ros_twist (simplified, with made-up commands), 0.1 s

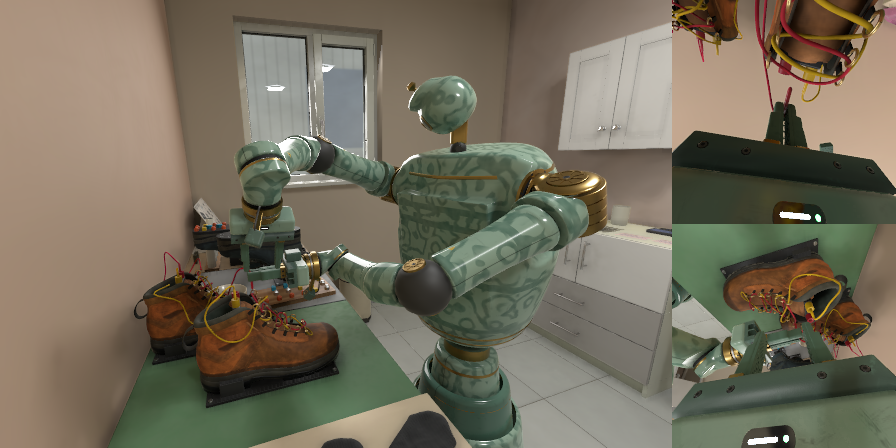R 558 -70 1072, -4 -43 -90, 98 -20 5, 50. L 558 -161 1014, 98 -21 -1, 21 98 -1, 4. Base. Camera 710 511 1280, -47 -85 -22, -87 49 -3

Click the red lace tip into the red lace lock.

right_twist: {linear: {x: 0.000, y: 0.000, z: 0.000}, angular: {x: 0.00, y: 0.00, z: 0.00}}
right_gripper: {position: 0.050}
left_twist: {linear: {x: 0.060, y: -0.029, z: 0.000}, angular: {x: 0.00, y: 0.00, z: 0.00}}
left_gripper: {position: 0.000}
cmd_vel: {linear: {x: 0.000, y: 0.000}, angular: {z: 0.00}}
